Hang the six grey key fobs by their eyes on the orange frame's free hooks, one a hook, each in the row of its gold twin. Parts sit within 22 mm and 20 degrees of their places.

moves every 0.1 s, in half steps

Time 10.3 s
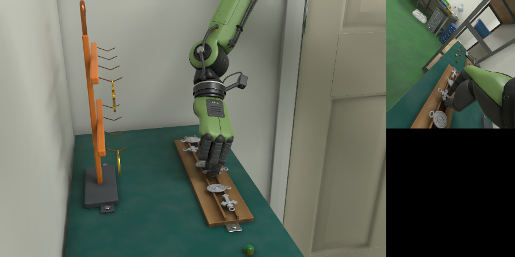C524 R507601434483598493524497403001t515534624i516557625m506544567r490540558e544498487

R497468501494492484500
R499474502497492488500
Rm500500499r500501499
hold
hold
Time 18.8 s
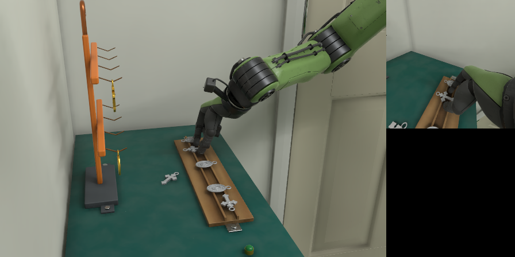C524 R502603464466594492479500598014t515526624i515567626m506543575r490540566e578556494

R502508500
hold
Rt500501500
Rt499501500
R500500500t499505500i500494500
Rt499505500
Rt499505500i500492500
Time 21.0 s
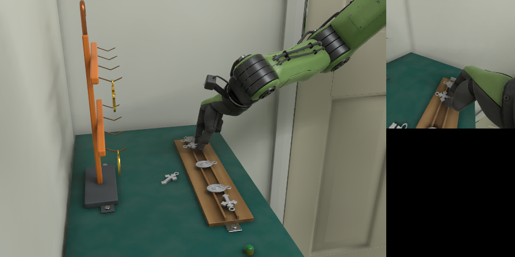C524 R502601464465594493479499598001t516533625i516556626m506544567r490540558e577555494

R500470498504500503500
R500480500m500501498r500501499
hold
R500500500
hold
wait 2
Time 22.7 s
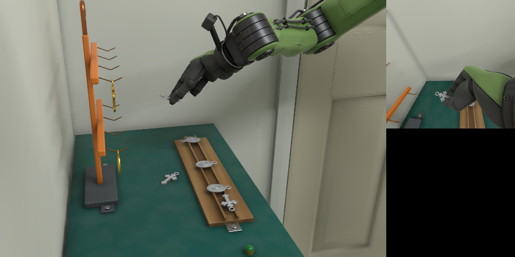C524 R489574462433573487490509599002t516533625i516556626m506545564r490542557e569545499

R464442495482508529500
R466442495479506530500
R466442495479504530500
R466444497482502529500
R466450495483500525500
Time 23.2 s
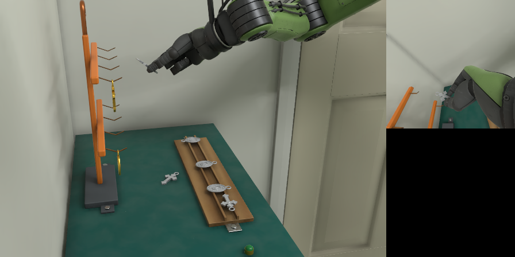C524 R478556460414547479491526596002t516533625i516556626m506545564r490542557e565538502

R468460495485498521500
R468480495489496514500
R468500495492494507500
R480506496t502508497r500501500
hold
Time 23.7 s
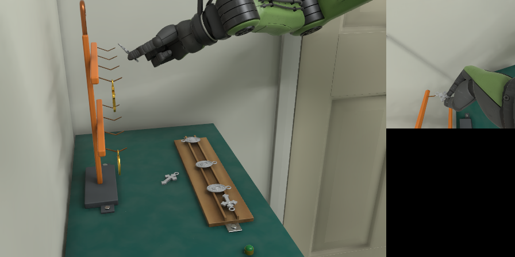C524 R469551459411535472485534593002t516533625i516556626m506545564r490542557e563536502

R500500498500500500500
hold
R500500500
R494502499
R486504499500500498500
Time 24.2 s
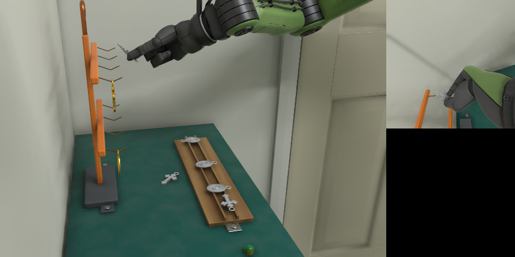C524 R469551459411535472484534593002t517533624i516556626m506545564r490543557e563536502

R484506497498498498500
R484506497
R486504497
R488504498
R494504499500500500500
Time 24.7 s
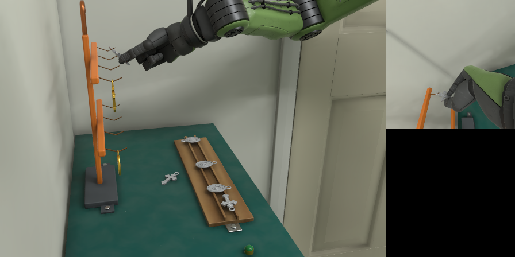C524 R465552458412536470484536592002t517533624i516556626m506545564r490543557e562538499

R498500498500500500500
hold
R500500500
R500500500t500506499i501493498
Rt500502499i500498499
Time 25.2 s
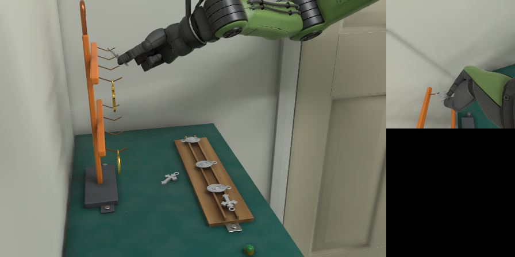C524 R465553458412536470484536592002t516533624i516556626m506545564r490543557e562538498

Rt500499500i500501500
Rt500498500i500502500
Rt500497500i499503500
Rt500497500i499504500
hold
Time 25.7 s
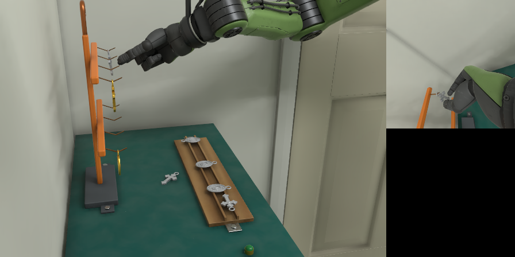C524 R465553458412536470484536592008t516529624i516559626m506545564r490543557e562538498

Rt500501500i500505500m500500502r500499503
R502500500m500501504r500499505
R514498501500502498500t499502500i500502499m500499507r500498506
R526496501503506496500m500499503r500499505
R536494501503510495500m500498505r500499504
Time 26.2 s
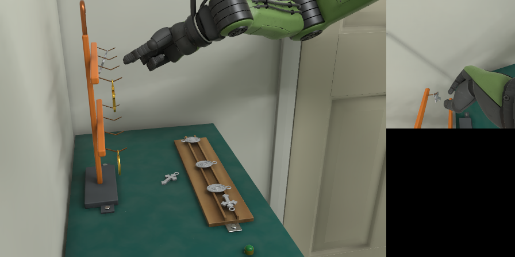C524 R468552458411538473487535593007t515531624i516563625m507544569r490541563e563538499

R543494499502512492500m500499504
R543494499502512492500
R539494500502510492500r500500501
R524498501m500501501
R508498500500502498500
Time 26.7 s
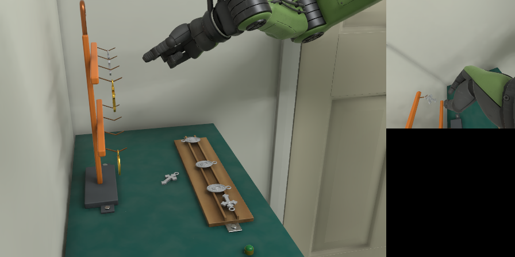C524 R477551458412543481497534594007t515531624i516563625m507543574r490541566e563539499

hold
R500500500
hold
hold
hold
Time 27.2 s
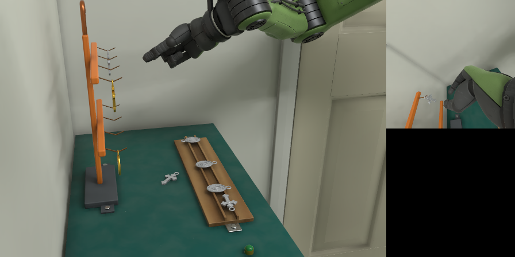C524 R477551458412543482497534594007t515531624i515563625m507544574r490541566e563539498

Rt499494502i499508502
Rt499479503i498523503
Rt500466501i499532501
Rt500464497i500534496
Rt501475496
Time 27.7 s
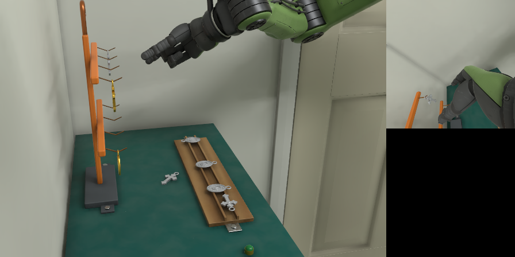C524 R477551458412543482497534594060t515496625i514598626m507544574r490541566e563539498

Ri501511497
hold
hold
hold
R503504495505496497500t500501500i500498500
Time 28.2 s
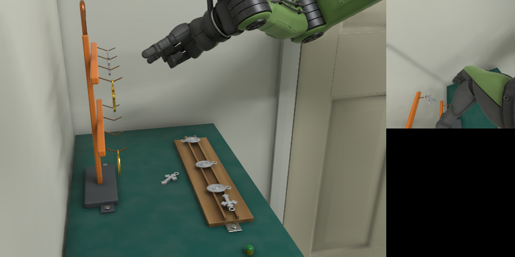C524 R477551458412544481497533594071t515488623i515605624m507544574r490541566e563539498

R506510489510490492500t500509501i500490501
R512516484513486488500t500514501i500488501
R514518480517482485500t500514499i500485495
R515522477520478484500t500512493i500486488
R518524473520476484500t500512485i501486483
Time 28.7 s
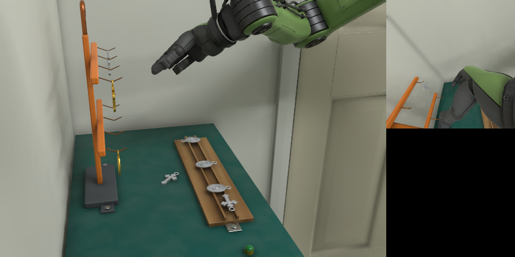C524 R481557453422557475485520597042t516507621i515583617m507544574r490541566e564542497

R518524471520474482500t500511484i501489487
R518524471522474482500t501511488i502490494
R518524473520472484500t501512495i501490499
R518526473520472484500t501510498i501489500
R518526471520472484500t501511500i500495500
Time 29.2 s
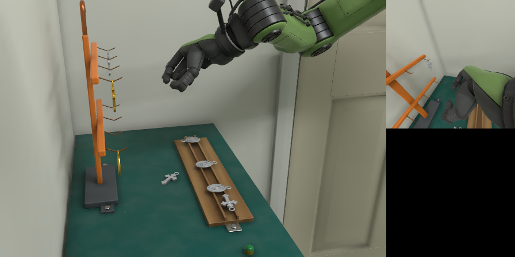C524 R487564446439574471463506593016t517524607i517567608m507544574r490541566e567546494

R518524471519472486500t501507500i501495500
R518526471519470486500t500499500i500499499
R520526472519470486500t499496498i501494498m500500499r500500499
R520526472519470488500t500500499i500499500m499500500r500499500
R518524471517470487500t500503500
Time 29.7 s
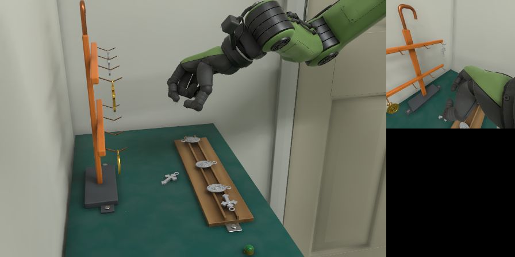C524 R492571439458586471439496579012t517527606i518563607m506544573r490540565e570551491

R518526471517470487500m500500501r500500501
R520526472517470487500t501500500i500499500
R521526470519468490500t501503498i501495498m500500498r500501498
R521524470517468489500t500501500i500501500m500500501r499500500
R521526470516468491500i500502500m500500501r500500501
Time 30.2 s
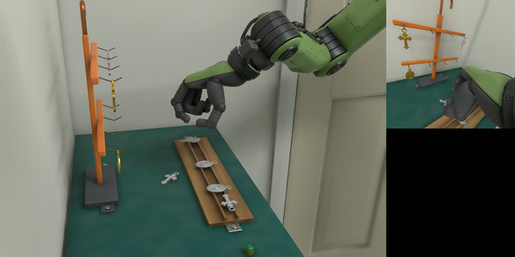C524 R498578432473593476420493560007t518530605i518561607m506544573r490541565e573556487

R520526472516468491500i499503501r500500501
R522526472516468491500
R523526470516468491500
R523526470516466493500
R523526470516466493500
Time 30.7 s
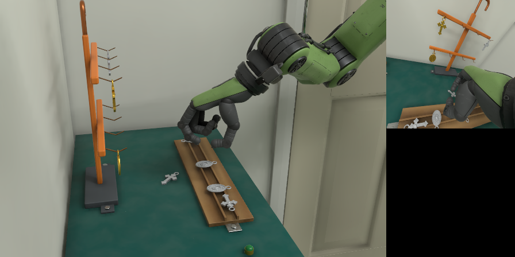C524 R505586424488598486404492528009t517530606i518564608m506544575r490541566e577560482

R523526470515466495500
R523526468515466495500
R523528470515466495500
R523526470515466497500
R522524472513468497500
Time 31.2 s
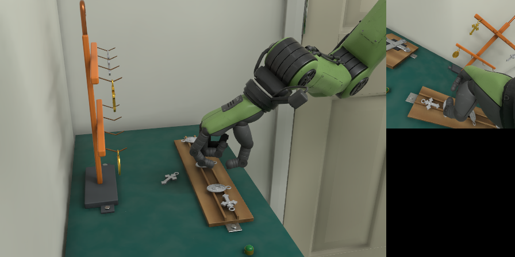C524 R511593416494600498400494496009t517530606i518564608m506544575r490541566e582565477

R519524475513472497500
R514530482509480498500
R509534488502486498500
R505524495
R502508498
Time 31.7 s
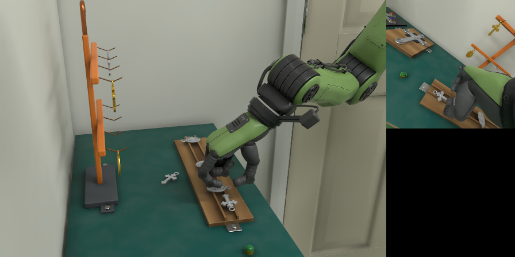C524 R514600413496600502402496482009t517530606i518564608m506544575r490541566e585567474

R500500498500500500500
hold
R500500500
R500512500500500498500
R500524500
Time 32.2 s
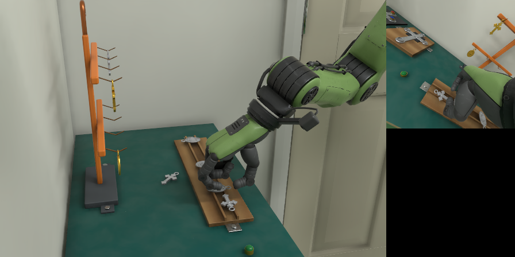C524 R514601413497600503402497481009t517530606i518564608m506544575r490541566e586568473

R500526500498500498500
R500522500
R500518502
R500514500500500498500
hold
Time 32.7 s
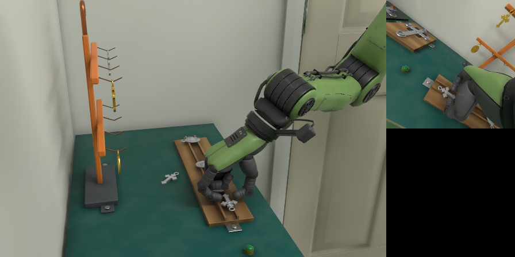C524 R514607413498600502402499481009t517530606i518564608m506544575r490541566e587568473

hold
hold
Rt500505500i501495500
hold
hold
Ri500495500
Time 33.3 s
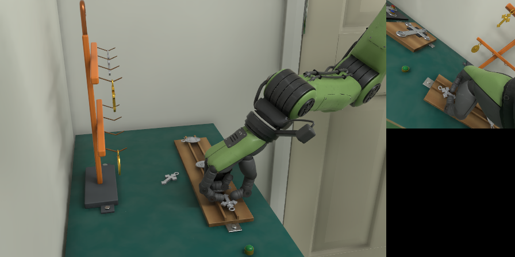C524 R514606413498600502402499481002t517534606i519560608m506544575r490541566e587568473

Rt500501500i500495500
Rt500501500i500495500
Rt500499499i500499499m500500499
Rt501502497i501497497m500500498r500500498
Rt501505496i501495496m500500497r500500497
